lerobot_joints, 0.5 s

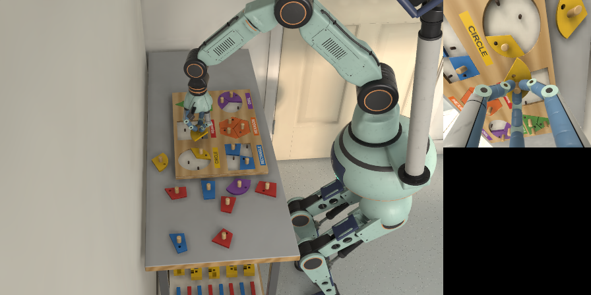R joints 12 31 95 2 44 34, 492 -117 829, 0 -1 -100, 67 -75 1, 9, tips 0 -12 147, 11 6 146, -11 6 147. Torso joints 198. Base. Camera 549 1224 1952, -7 -74 -67, -100 9 1
{"j1.pos": 12.5, "j2.pos": 30.7, "j3.pos": 94.7, "j4.pos": 2.1, "j5.pos": 44.4, "j6.pos": 34.4, "grip.pos": 6, "thumb_x.pos": 0.0, "thumb_y.pos": -12.0, "thumb_z.pos": 146.5, "index_x.pos": 10.9, "index_y.pos": 5.9, "index_z.pos": 146.5, "middle_x.pos": -10.9, "middle_y.pos": 6.1, "middle_z.pos": 146.5, "t1.pos": 197.9, "forward.pos": 0.0, "left.pos": 0.0, "turn_left.pos": 0.0}

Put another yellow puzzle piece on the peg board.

{"j1.pos": 3.2, "j2.pos": 35.6, "j3.pos": 86.9, "j4.pos": 0.7, "j5.pos": 47.0, "j6.pos": 26.2, "grip.pos": 0, "thumb_x.pos": 0.0, "thumb_y.pos": -7.2, "thumb_z.pos": 144.4, "index_x.pos": 3.4, "index_y.pos": 2.0, "index_z.pos": 142.7, "middle_x.pos": -3.6, "middle_y.pos": 2.4, "middle_z.pos": 142.8, "t1.pos": 197.9, "forward.pos": 0.1, "left.pos": -0.1, "turn_left.pos": 0.0}
